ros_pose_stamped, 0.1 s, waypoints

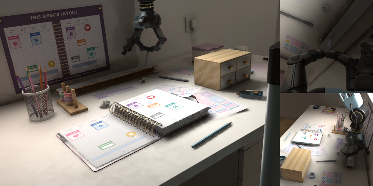R 681 -524 100, 2 0 -100, 93 36 2, 0, tips 0 -15 158, 30 110 168, 0 6 158, -30 111 168. Base. Camera -101 385 361, 64 -68 -36, -74 -66 -9
pose: {position: {x: 0.6812, y: -0.5236, z: 0.0999}, orientation: {x: 0.564, y: 0.826, z: 0.005, w: 0.010}}
gripper: {position: 0.0000}
thumb: {thumb_x: 0.0000, thumb_y: -0.0154, thumb_z: 0.1576}
index: {index_x: 0.0303, index_y: 0.1104, index_z: 0.1681}
middle: {middle_x: 0.0000, middle_y: 0.0064, middle_z: 0.1584}
ring: {ring_x: -0.0303, ring_y: 0.1106, ring_z: 0.1677}
base: {forward: 0.0000, left: 0.0000, turn_left: 0.000}

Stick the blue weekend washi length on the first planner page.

pose: {position: {x: 0.6837, y: -0.5166, z: 0.1211}, orientation: {x: 0.564, y: 0.826, z: 0.006, w: 0.007}}
gripper: {position: 0.0005}
thumb: {thumb_x: 0.0000, thumb_y: -0.0146, thumb_z: 0.1569}
index: {index_x: 0.0303, index_y: 0.1110, index_z: 0.1673}
middle: {middle_x: 0.0000, middle_y: 0.0057, middle_z: 0.1582}
ring: {ring_x: -0.0303, ring_y: 0.1106, ring_z: 0.1678}
base: {forward: 0.0007, left: 0.0000, turn_left: 0.000}
